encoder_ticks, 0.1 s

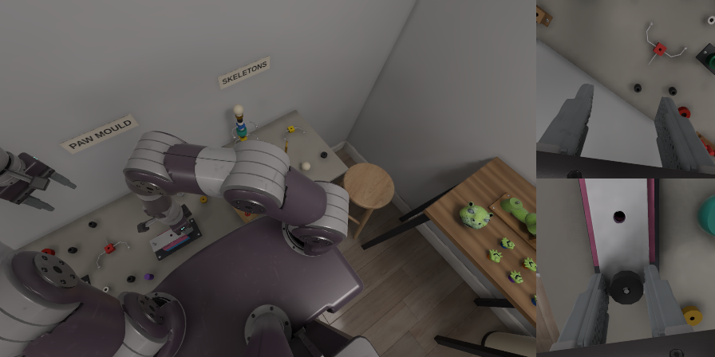R joints -47 48 35 80 -1 17 131, 331 99 76, 1 0 -100, 99 11 1, 35. L joints 15 27 6 97 1 49 13, 466 298 338, 1 -1 -100, -48 88 -1, 58. Torso joints 834. Base. Camera -5 -31 888, 37 -24 -90, -53 -85 0
1515,2593,2445,2959,2041,2239,3541,35,2222,2360,2113,3156,2056,2607,2196,58,834,0,0,2048

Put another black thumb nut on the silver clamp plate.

1516,2592,2444,2959,2044,2241,3535,41,2221,2360,2113,3155,2056,2608,2197,58,834,0,0,2048
